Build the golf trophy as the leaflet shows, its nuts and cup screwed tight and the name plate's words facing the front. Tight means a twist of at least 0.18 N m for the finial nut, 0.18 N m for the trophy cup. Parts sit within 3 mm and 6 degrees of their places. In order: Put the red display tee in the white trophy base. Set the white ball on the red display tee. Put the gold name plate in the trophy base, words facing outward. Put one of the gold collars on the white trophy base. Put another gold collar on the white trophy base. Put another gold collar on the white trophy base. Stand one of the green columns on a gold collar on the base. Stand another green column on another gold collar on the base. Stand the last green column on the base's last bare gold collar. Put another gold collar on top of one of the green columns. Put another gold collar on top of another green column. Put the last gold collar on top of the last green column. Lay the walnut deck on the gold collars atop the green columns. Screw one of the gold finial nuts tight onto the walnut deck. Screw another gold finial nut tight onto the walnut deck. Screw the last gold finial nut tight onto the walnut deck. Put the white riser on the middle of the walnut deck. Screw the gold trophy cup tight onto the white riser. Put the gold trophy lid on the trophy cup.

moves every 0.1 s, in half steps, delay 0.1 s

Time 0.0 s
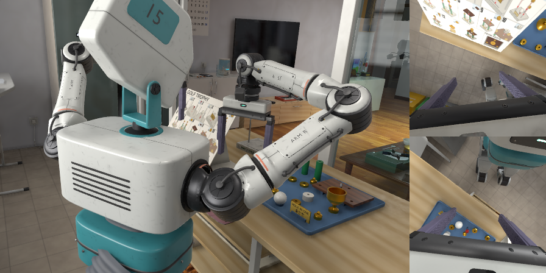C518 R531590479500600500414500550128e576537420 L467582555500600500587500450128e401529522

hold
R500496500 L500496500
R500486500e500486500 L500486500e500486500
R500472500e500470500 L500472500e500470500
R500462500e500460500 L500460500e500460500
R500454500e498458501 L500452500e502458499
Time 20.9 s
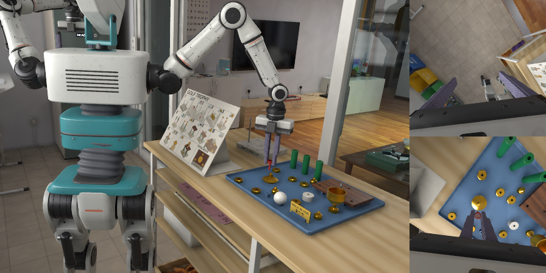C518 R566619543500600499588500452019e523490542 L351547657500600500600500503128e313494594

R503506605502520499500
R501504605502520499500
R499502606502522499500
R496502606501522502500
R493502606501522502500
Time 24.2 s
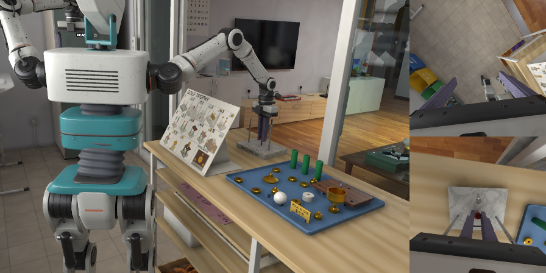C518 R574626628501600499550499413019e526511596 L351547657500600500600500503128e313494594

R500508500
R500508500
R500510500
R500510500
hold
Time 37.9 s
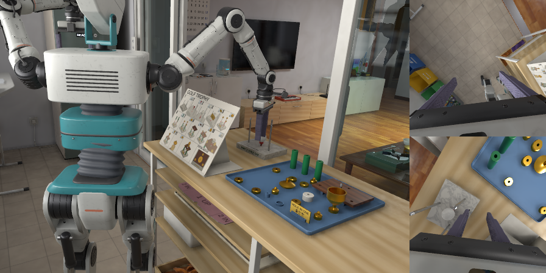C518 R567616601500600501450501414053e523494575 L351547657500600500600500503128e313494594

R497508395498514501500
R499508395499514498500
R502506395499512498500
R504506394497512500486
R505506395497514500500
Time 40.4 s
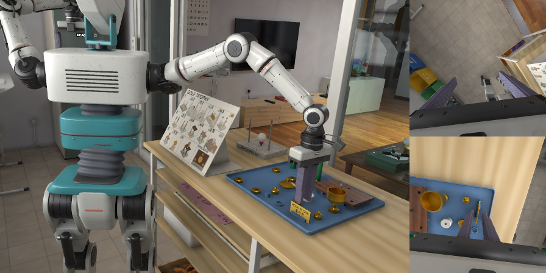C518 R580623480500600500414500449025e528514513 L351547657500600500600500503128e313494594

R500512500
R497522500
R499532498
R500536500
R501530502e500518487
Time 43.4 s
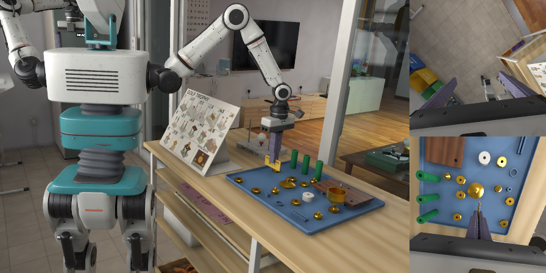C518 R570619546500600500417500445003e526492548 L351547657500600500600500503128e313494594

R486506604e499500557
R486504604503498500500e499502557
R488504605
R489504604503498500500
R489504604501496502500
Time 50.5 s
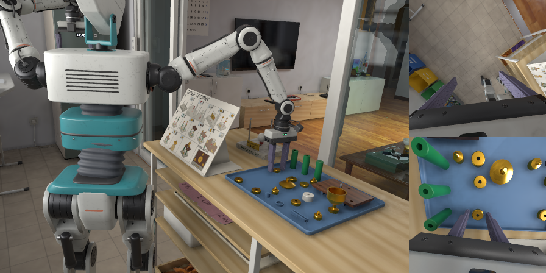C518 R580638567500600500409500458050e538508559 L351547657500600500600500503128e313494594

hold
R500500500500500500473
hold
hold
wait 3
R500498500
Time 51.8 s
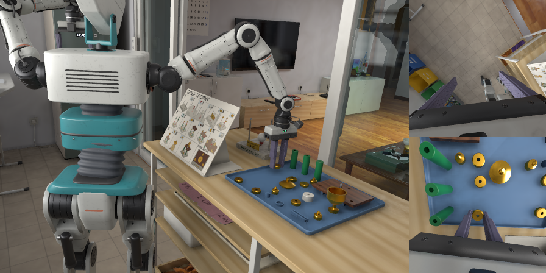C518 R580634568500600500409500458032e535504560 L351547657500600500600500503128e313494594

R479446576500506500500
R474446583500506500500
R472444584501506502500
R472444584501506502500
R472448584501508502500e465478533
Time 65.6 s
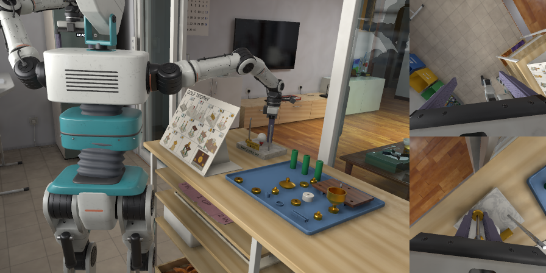C518 R585630637500600500474500403031e539532587 L351547657500600500600500503128e313494594

R503508503
hold
hold
hold
R503498503500500500513
hold
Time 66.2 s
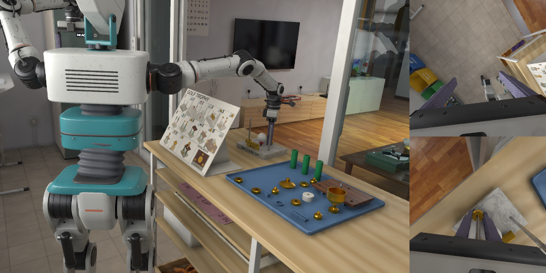C518 R585633637500600500474500403031e539533588 L351547657500600500600500503128e313494594

hold
hold
hold
hold
R500492500
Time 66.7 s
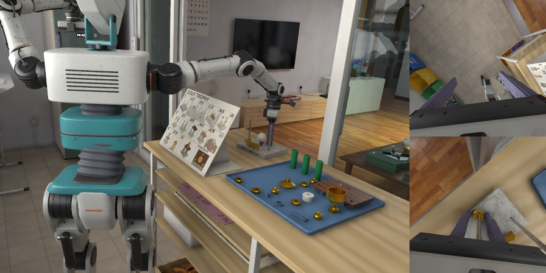C518 R586633638500600500474500403044e539534588 L351547657500600500600500503128e313494594

R500478500
R508464485
R524456461
R537454436
R540460418500498500500
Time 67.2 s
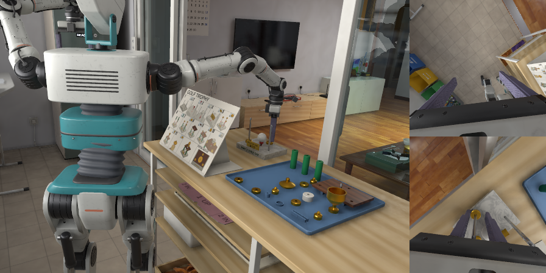C518 R587627635500600500474500403044e540529583 L351547657500600500600500503128e313494594

R535468412e514472433
R527474411498498501500e504468444
R520476409e498462446
R513480402499496498500
R508484393499496498504
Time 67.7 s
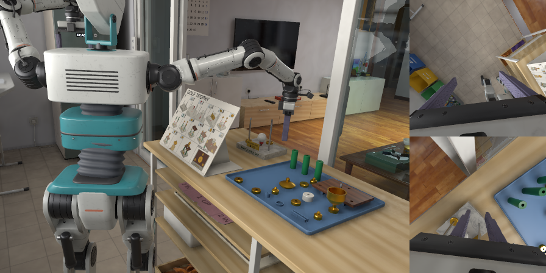C518 R597617610500600501476500403044e543521565 L351547657500600500600500503128e313494594

R500488389
R493492390498498501506
R490496390
R490498390497498500500
R491502392497496500500
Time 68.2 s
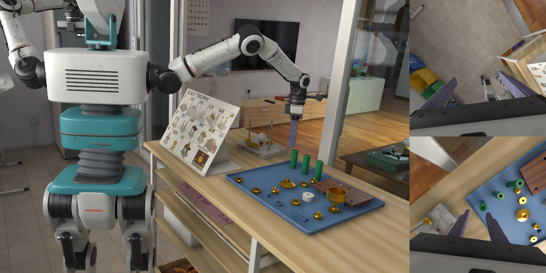C518 R596614580500600501478501402050e538509549 L351547657500600500600500503128e313494595

R495506393
R504512394498498501500
R512520397498498501500
R520532404
R525542418499498498500
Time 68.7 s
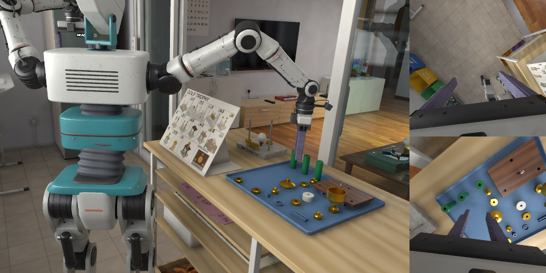C518 R595616553500600501481501402050e535507535 L351547657500600500600500503128e313494594

R523550444
R516550470497498500500
R508538488
R505524496
R502510499
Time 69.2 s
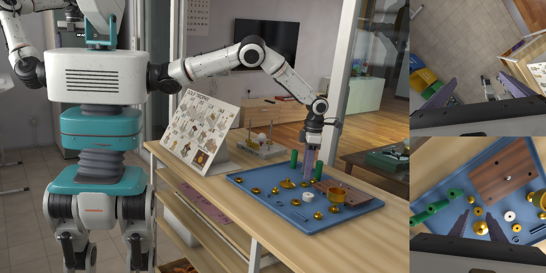C518 R600629536500600500482500402050e539518532 L351547657500600500600500503128e313494594

R502504499
hold
R500500500
hold
hold
R497508500
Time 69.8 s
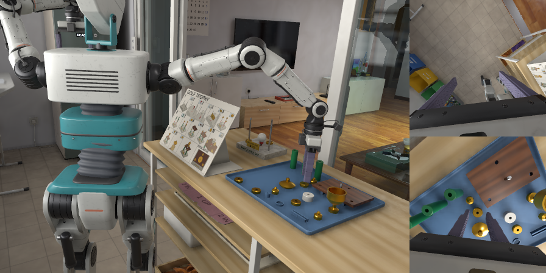C518 R600631536500600500482500402050e540519532 L351547657500600500600500503128e313494594

R496518501
R497528503
R498532501
R500524500
R500514500
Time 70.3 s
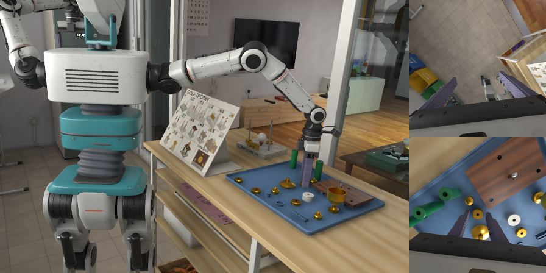C518 R600637536500600500482500402050e541522533 L351547657500600500600500503128e313494594

R500506500
R500502500
hold
R500500500500500500473
hold
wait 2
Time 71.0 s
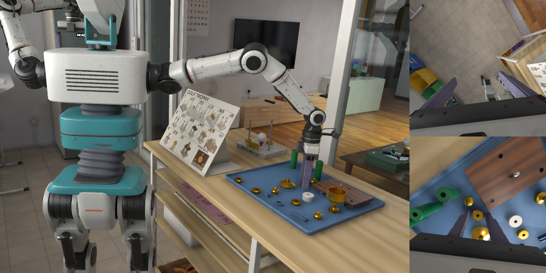C518 R600638536500600500482500402042e542523533 L351547657500600500600500503128e313494594

hold
hold
R500492500
R500478500
R498462510
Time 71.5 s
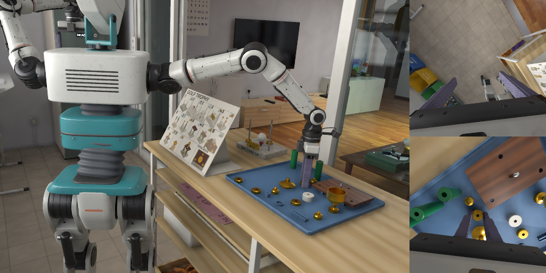C518 R600637536500600500482500402033e541523533 L351547657500600500600500503128e313494594

R495446528
R491440550
R486442573501498502500
R482446587501496502500e487464519
R482448592
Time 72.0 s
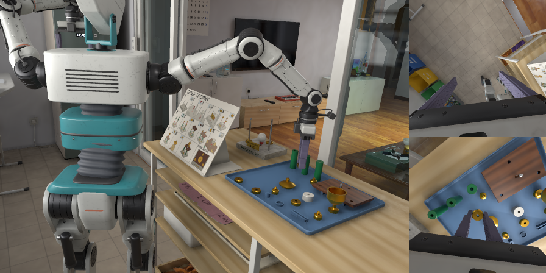C518 R597622549500600499483499401033e538512536 L351547657500600500600500503128e313494594

R482450592501496502500
R479452592
R476454592503496500500
R475454593502496499500
R472456593500496500500
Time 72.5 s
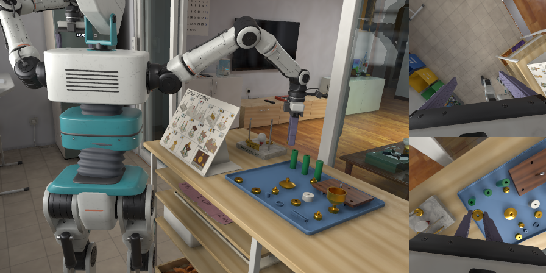C518 R592608575500600500487500401033e535503544 L351547657500600500600500503128e313494594

R471460596501496502500
R469468595
R467474594501498502500
R471484586
R475494572502498499500
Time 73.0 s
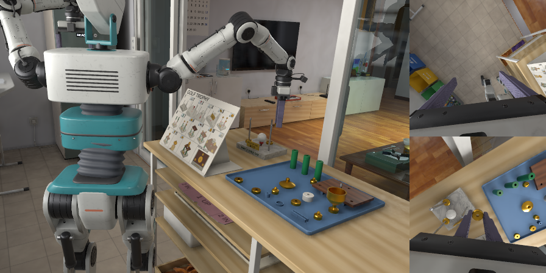C518 R584599602500600499490499401033e533499556 L351547657500600500600500503128e313494594

R482500553503498500500
R489502533
R494504518
hold
hold
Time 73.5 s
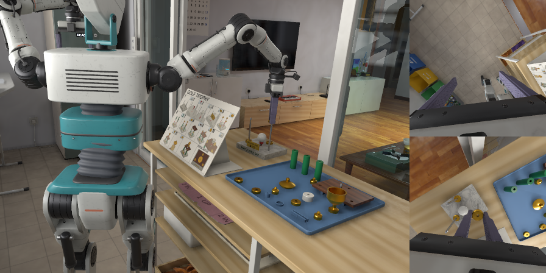C518 R580599612500600500491500400033e533501563 L351547657500600500600500503128e313494594

R500500500
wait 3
R502504499
R502508499
R502510499
R499510498
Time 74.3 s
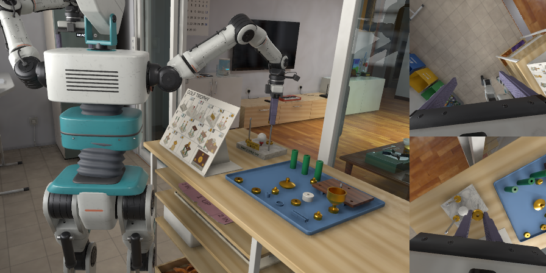C518 R580600613500600500491500400033e533501563 L351547657500600500600500503128e313494594

R499508498
R500508500
R500514500
R500524500
R500544500
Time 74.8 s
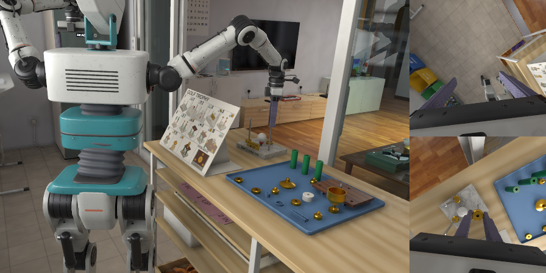C518 R580603612500600500491500400033e534502563 L351547657500600500600500503128e313494594

R501562502
R500574500
R500578500
R500576500
R501566502
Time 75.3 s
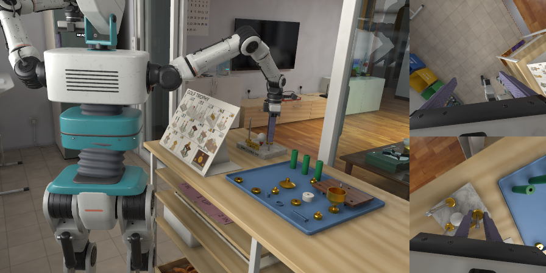C518 R580622612500600500491500400033e538511566 L351547657500600500600500503128e313494594

R500548500
R500530500
R500516500
R500508500
hold
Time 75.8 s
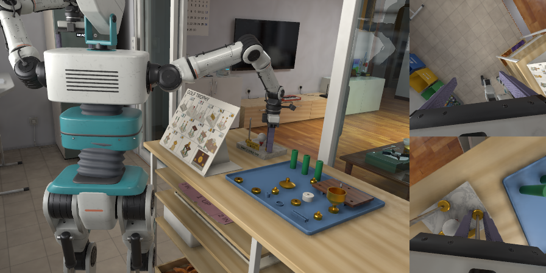C518 R580632612500600500491500400033e541518568 L351547657500600500600500503128e313494594

hold
R500502500500500500511
hold
hold
hold
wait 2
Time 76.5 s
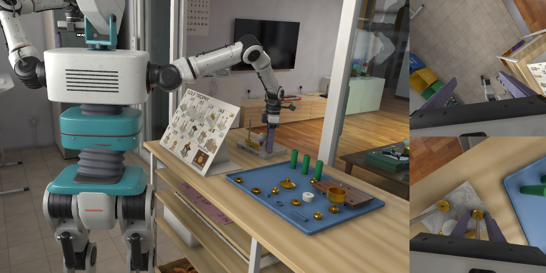C518 R580633612500600500491500400044e541518568 L351547657500600500600500503128e313494594

R500494500
R500482500
R506466495
R516452488
R531448471
R542452448
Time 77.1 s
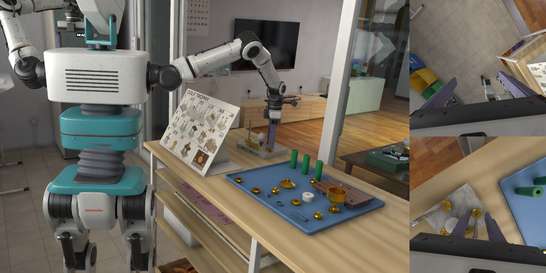C518 R582626611500600500491500400044e540514566 L351547657500600500600500503128e313494594

R544460431
R541466422
R540474421
R540482424
R536488432
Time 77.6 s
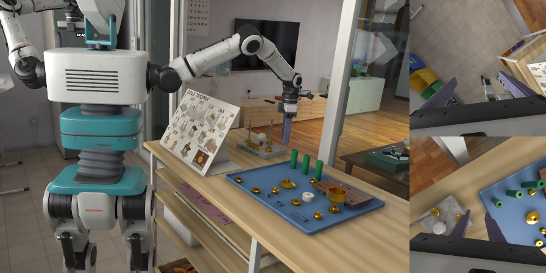C518 R593615592500600501491501400044e539510556 L351547657500600500600500503128e313494594

R528494444
R521496460
R515498477
R507502486
hold
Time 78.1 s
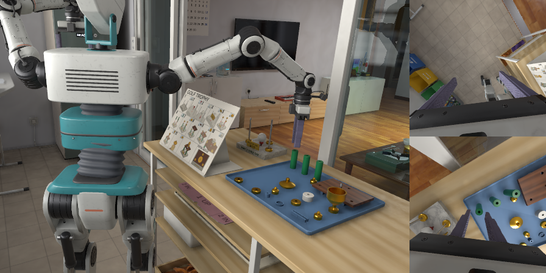C518 R600613579500600501491501400044e540511551 L351547657500600500600500503128e313494594

R500502500
hold
hold
hold
R499510498
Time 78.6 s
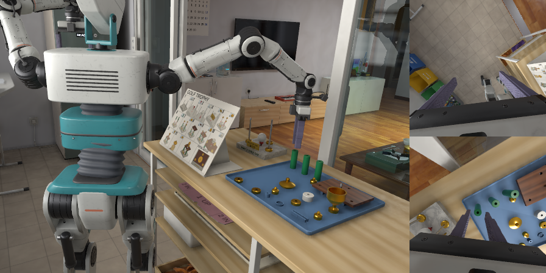C518 R600614578500600500491500400044e540511551 L351547657500600500600500503128e313494594

R497522500
R497536500
R499546498
R500548500
R500544500
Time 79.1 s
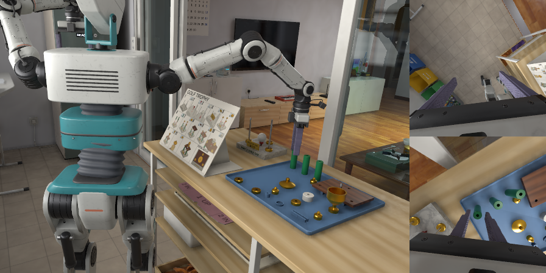C518 R600622578500600500491500400044e541515551 L351547657500600500600500503128e313494594

R500532500
R500518500
hold
R500502500
R500500500500500500474
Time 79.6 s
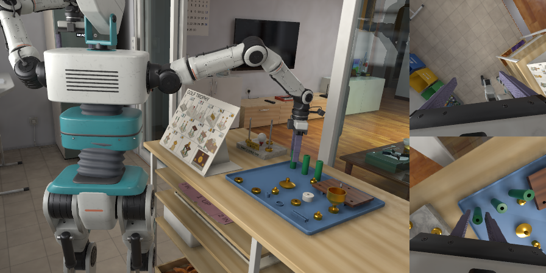C518 R600629578500600500491500400044e543519552 L351547657500600500600500503128e313494594

hold
hold
hold
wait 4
R500498500
R500486500
